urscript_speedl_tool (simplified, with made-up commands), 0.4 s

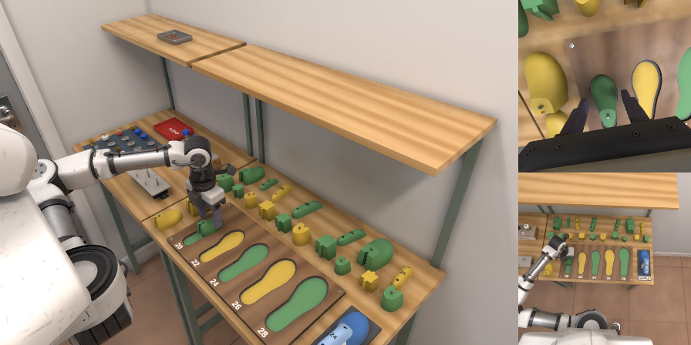R -181 720 772, 0 100 0, 72 0 -70, 58. Base. Camera 765, -3 59 81, 100 6 0

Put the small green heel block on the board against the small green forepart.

speedl(in_tool([0.037, 0.102, -0.060, 0.00, 0.00, 0.06]), a=5)
rq_move(137)
set_base([0.000, 0.000, 0.000])
